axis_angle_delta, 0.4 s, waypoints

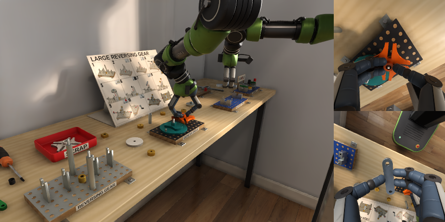R 330 -200 953, 0 0 -100, -48 87 0, 13, tips 0 -16 129, 12 15 130, -12 15 130. L 424 -36 850, 0 1 -100, -70 -71 0, 12, tips 0 15 129, 12 -14 130, -12 -14 131. Base. Camera -21 654 1177, 57 -74 -35, -79 -62 2

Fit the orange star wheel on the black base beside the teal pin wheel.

right position: 0.0 0.0 0.0; rotation: -0.99 -0.15 0.02 0.1; gripper: 0.0; thumb: 0.0 0.5 -0.3; index: 0.0 -0.5 -0.2; middle: 0.0 -0.4 -0.2
left position: 0.0 -0.1 -0.9; gripper: 0.0; thumb: 0.0 -0.3 -0.1; index: 0.0 0.3 -0.2; middle: 0.0 0.5 -0.2
base: 0.0 0.0 0.0
